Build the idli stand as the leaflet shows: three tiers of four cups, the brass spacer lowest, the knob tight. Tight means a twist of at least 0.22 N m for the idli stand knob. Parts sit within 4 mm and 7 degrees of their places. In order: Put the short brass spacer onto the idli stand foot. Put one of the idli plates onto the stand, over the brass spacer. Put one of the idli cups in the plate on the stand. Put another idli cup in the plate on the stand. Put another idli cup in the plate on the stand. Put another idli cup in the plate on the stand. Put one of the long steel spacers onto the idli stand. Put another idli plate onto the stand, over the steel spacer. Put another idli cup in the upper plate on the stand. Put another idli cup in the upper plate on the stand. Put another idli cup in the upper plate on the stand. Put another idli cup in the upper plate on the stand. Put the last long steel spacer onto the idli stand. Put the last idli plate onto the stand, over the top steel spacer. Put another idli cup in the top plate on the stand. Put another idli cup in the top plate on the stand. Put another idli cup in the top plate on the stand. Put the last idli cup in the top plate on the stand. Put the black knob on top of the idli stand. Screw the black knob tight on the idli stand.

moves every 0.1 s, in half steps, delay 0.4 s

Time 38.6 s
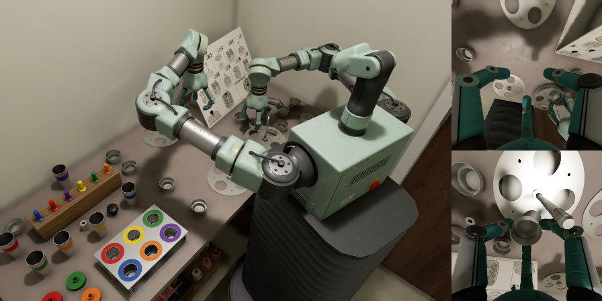C546 R545720500504600498416502445048t500467646i527516647m473515646e609659524 L486689488500600500490500599062t500539641i533480641m466481641e465643422

hold
hold
R503498501
R503498503 L504498501
hold
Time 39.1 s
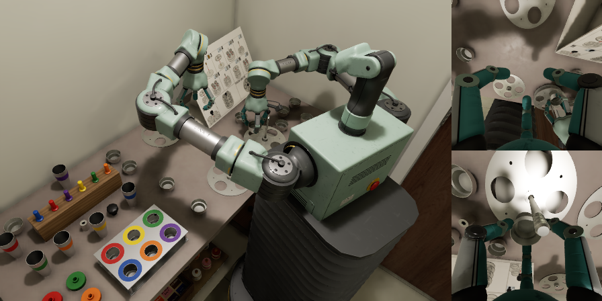C546 R544721498504600497416502445047t500467646i527516647m473516646e608659524 L486689488500600500490500599062t500539641i533480641m466481641e465643422

hold
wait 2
Li501500500
Lt500506503i505497503m495497503
Lt500520507i517490507m483490507
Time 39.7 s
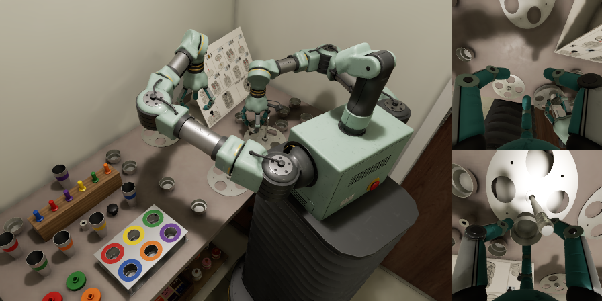C546 R544721499504600497416502445047t500467646i527516647m473516646e608659524 L487689489500600500490500599062t500539641i533480641m466481641e465643423

Lt500532507i529483507m471483507
Lt500533503i530483503m470483503
Lt500522500i523487499m478487499
Lt500511499
Lt500507499
hold
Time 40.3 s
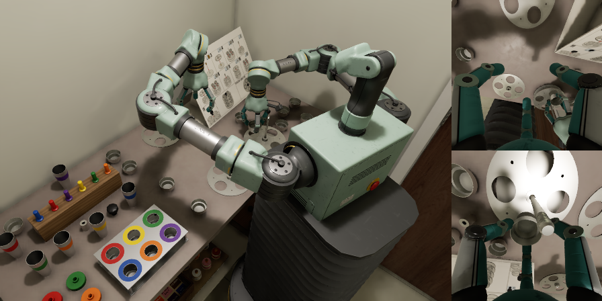C546 R544721499504600497416502445047t500467646i527516647m473516646e608659524 L487689489500600500490500599110t500563648i554468648m446469649e465643423

Lt500502500
R502500499
R502516499499500498500 Lt500499500
R502532499t500508498i491494497m508495498
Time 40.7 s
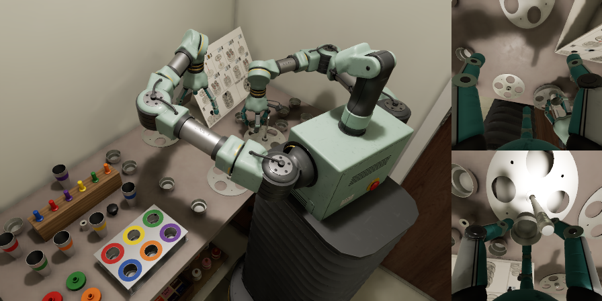C546 R544721499504600497416502445047t500467646i527516647m473516646e608659524 L487689489500600500490500599142t500581647i571459647m430459647e465643423

R502540499
R502536499
R502524499
R502514499
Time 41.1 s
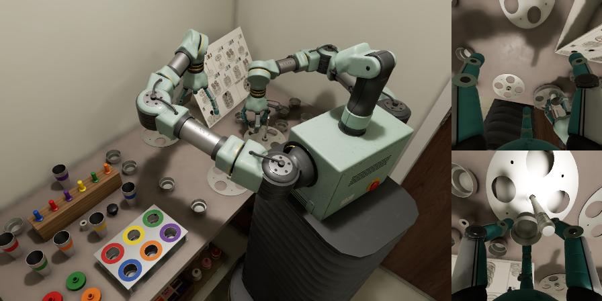C546 R544722499504600497416502445047t500467646i527516647m473516646e608660524 L487689489500600500490500599142t500582647i571459646m430459647e465643423

R502506499
hold
hold
hold
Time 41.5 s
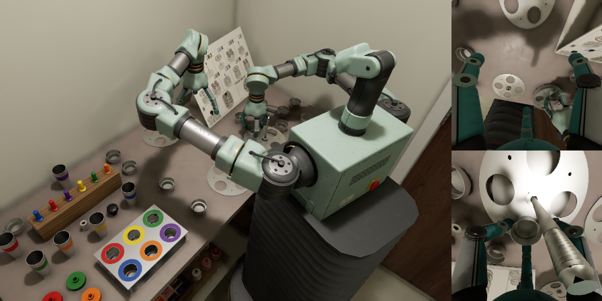C546 R544728499505600497416502445048t500467646i527516647m473516647e608663524 L487689489500600500490500599142t500582647i571459646m430459647e465643423

R501500497t500506498i493495498m506496498 Lt500496500i496502500m503502500
Rt500502499i498498499m502499499 Lt500488500i489506500m510506500
Rt500499500i501500500m499500500 Li490506500
R502498499t500498500i502501500m498501500 Lt500490500i490506500m509505500
R502496499t500497500i503502500m497502500 Lt500494500i491506500m509505500
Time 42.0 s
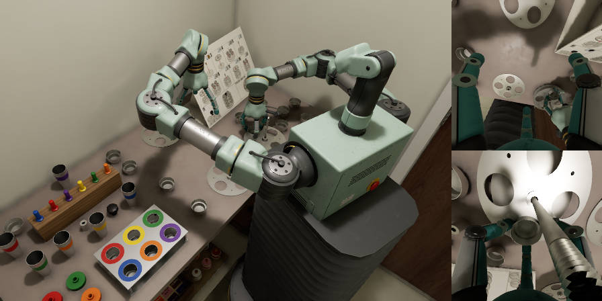C546 R544729499505600497416502445048t500467646i527516647m473516647e608664524 L487689489500600500490500599142t500581647i570459647m430460647e465643423

R502490499t500496500i504502500m496502500 L504498499t500494500i490506500m509505500
R502478499t500490500i510506500m490506500 L510504505t500495500i490506500m509505500
R502462499t500492500 L520510514t500494500i490506500m509505500
R505444507 L532518523500498500500t500493500i490506500m509505500
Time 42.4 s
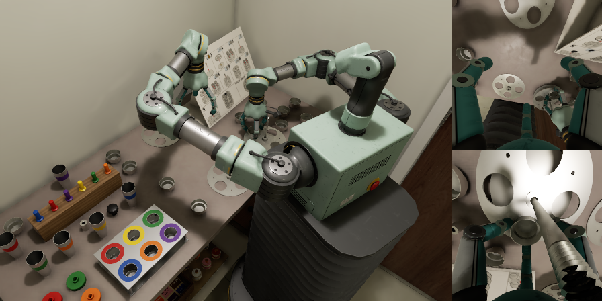C546 R544729499505600497416502445052t500464646i529517647m471517647e608664524 L487689489500600500490500599118t500568647i558467647m442467647e465643423

R507432519 L543522531t500492500i490505500m509505500
R512428547501500502500 L552528539t500492500i496502500m508505500
R519430576 L559532545t500492500i496502500m504502500
R526436603 L564536549t500492500m503502500e544536563
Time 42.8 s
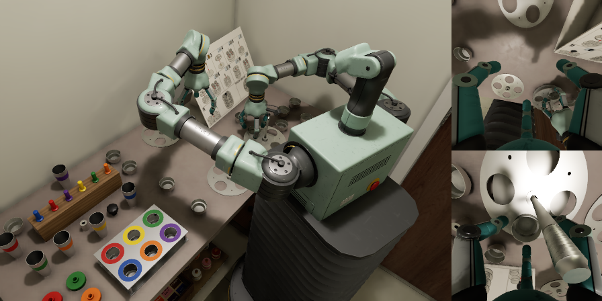C546 R544724499505600497416502445072t500456646i538522647m462522647e608661524 L489691490500600500490500599096t500560647i546474647m453473647e466644425

R532440618501500502500 L569540552502498499500t500496500i499500500m501500500
R540442624 L573542555i494504499m507504499
R546436622503500503500 L571542555t500497500i499501500m501501500
R550434620 L569544556t500497499i497502499m503502499
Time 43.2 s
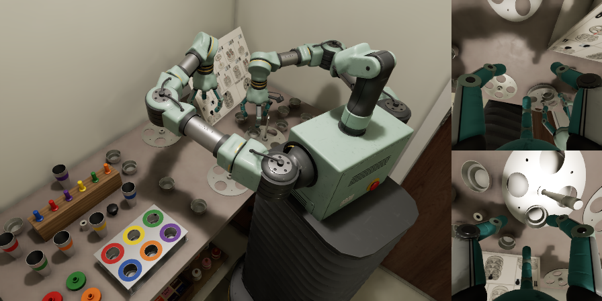C546 R546713510504600497416502445073t500455646i539523647m461522647e613653525 L497696497500600500489500599080t500550647i540477647m459477647e471647433

R549434618503500503500 L569546556t500497499i502499500m498499500
R544438622 L567548557501498502500t500498500
R540442624 L567548557
R532446620503500501500 L565546557
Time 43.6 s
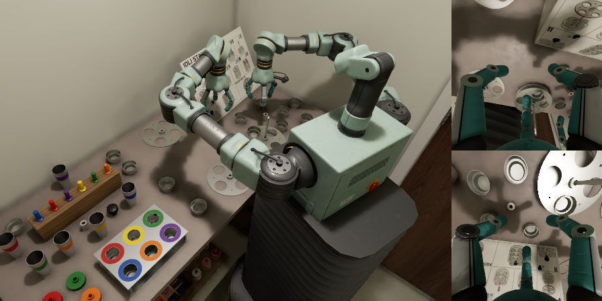C546 R553704530503600498416501445073t500455646i539523647m461522647e622646526 L508703507501600500488500599073t500547647i537479646m463479647e479653443

R527450611503500503500 L565544557
R522458592 L562542554
R516466569503500503500 L558538549502498499500
R510478541 L551534541
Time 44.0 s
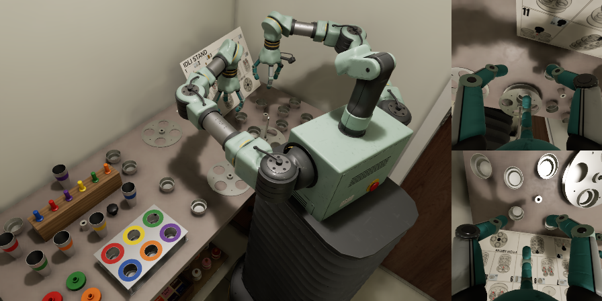C546 R559695550502600498416500445073t500455646i539523647m461522647e624639525 L519711516500600500487500599073t500545647i538478646m461478647e490657452

L543530536
L533526526
L523524517
L513516508
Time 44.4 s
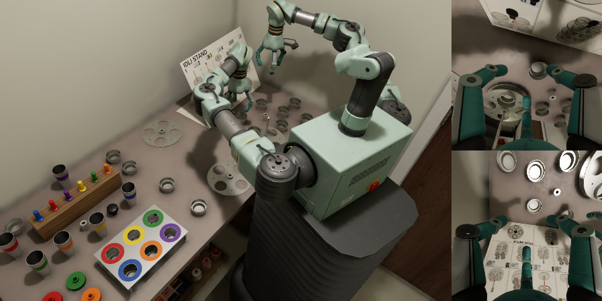C546 R562690563500600499416499445073t500455646i539523647m461522647e621636524 L528718525500600500487500599073t500545647i539478646m461478647e502661459

hold
hold
hold
hold
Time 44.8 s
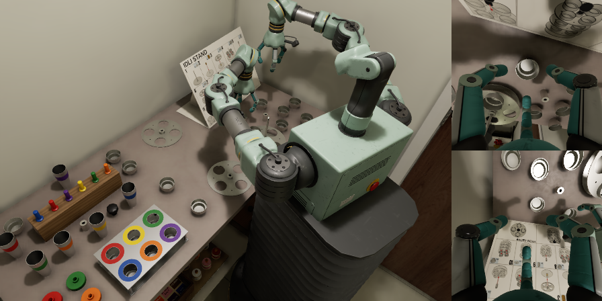C546 R562689564500600500416500445073t500455646i539523647m461522647e621636524 L533723530500600500486500599073t500545647i539478646m461478647e509663462

hold
hold
R500496494 L498496494
hold
R497496492
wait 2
R501498496
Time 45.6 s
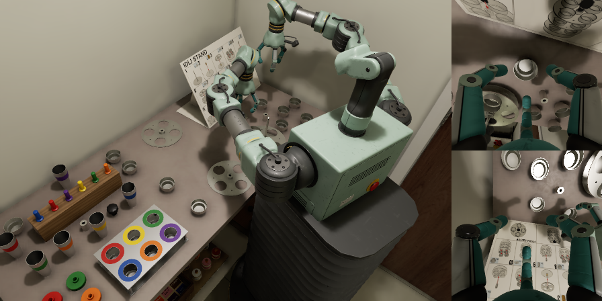C546 R562689564500600500416500445073t500455646i539523647m461522647e621636524 L533723530500600500486500599073t500545647i539478646m461478647e509664462

hold
L499518496t500495500i496502500m504502500
L500554494
L500574494t500495500i496502500m504502500
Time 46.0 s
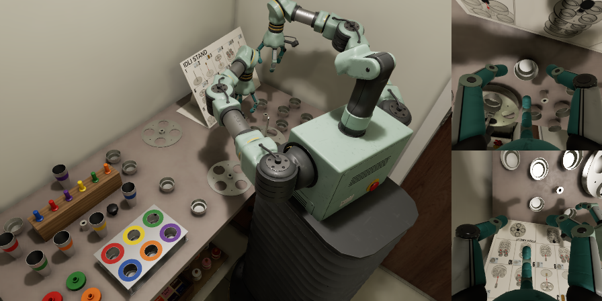C546 R562689564500600500416500445073t500455646i539523647m461522647e621636524 L533723530500600500486500599073t500545647i539478646m461478647e509664462

L502568493t500494500i496502500m504503500
L500544494t500494500i496502500m504503500
Lt500494500i496502500m504503500
Lt500494500i496503500m505502500
Lt500494500i496503500m505502500
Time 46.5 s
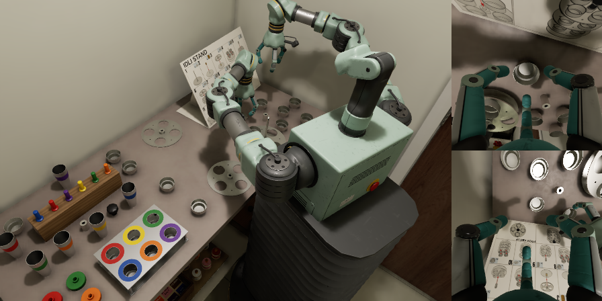C546 R562689564500600500416500445073t500455646i539523647m461522647e621636524 L533731529500600500486500599065t500540647i535480646m465480647e510669462

Lt500494500i496503500m505502500
Lt500497500i496502500m501501500
Lt500497499i497502499m504503499
Lt500494497i492504497m508505497
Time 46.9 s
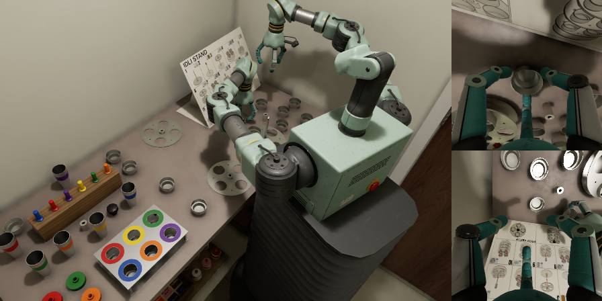C546 R562689564500600500416500445073t500455646i539523647m461522647e621636524 L533735529500600500486500599053t500532647i531482646m470483647e510671462

L501490496t500491497i490506497m511507496
L501474496t500492497
L502458495500506500500m510506497
L509446488498518501500i491505497
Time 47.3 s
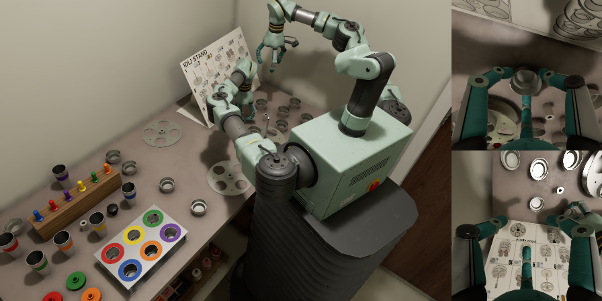C546 R562689564500600500416500445073t500455646i539523647m461522647e621636524 L533735529500600500486500599049t500530647i529483646m471483647e510671462

L522440479497532499500
L538440465497542499500
L557444452497548499500
L571448443498550501500
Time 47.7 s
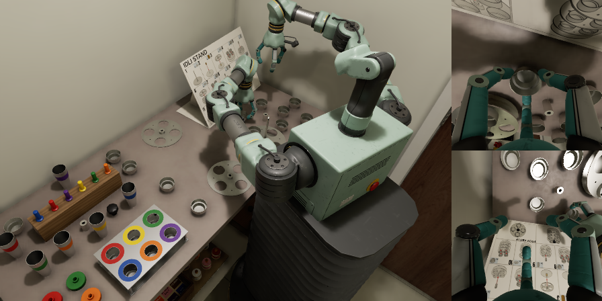C546 R562689564500600500416500445073t500455646i539523647m461522647e621636524 L533730529500600500489500599047t500529646i529484646m472484646e509668462

L581454437498550501500
L587464435496550501500e510482503
L588474430496550499500e512492504
L582486426496550499500
